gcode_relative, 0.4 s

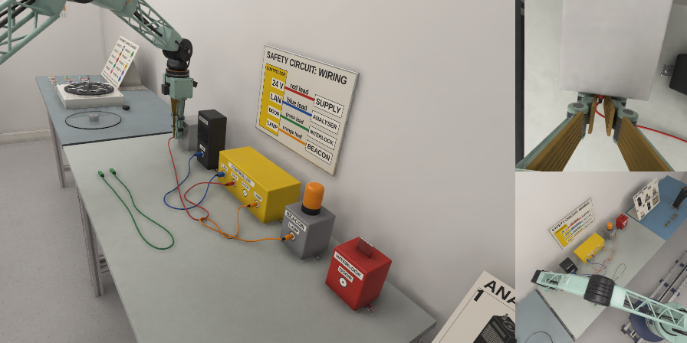R 1000 -30 69, 1 0 -100, -51 -86 0, 12. Base. Camera -105 -872 626, 82 34 -46, 43 -90 11

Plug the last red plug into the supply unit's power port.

G91 G1 X1.2 Y-0.6 Z-0.3 A-0.1 B-0.1 C0.0 S25.8
